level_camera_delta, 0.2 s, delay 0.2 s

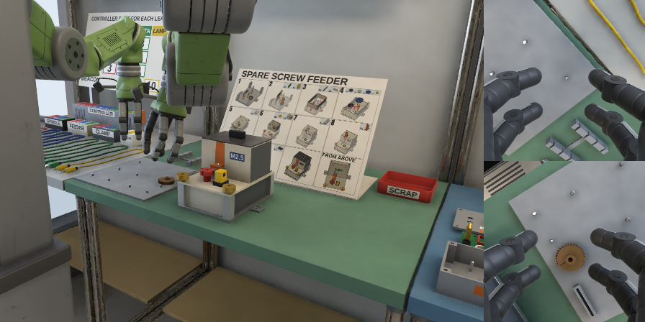R -186 250 884, -22 97 -14, -49 2 87, 46, tips 18 -31 147, 18 31 146, -18 31 147, -18 -31 147. L -291 241 1044, 0 100 -1, -22 1 98, 40, tips 18 28 147, 18 -28 146, -18 -29 147, -18 28 147. Base. Camera 335, 1 29 96, 100 -3 0

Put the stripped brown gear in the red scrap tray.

R501505510501499502499m500500500r500500500 L500499499501500500501i500500500m500500500r500500500 B500500500
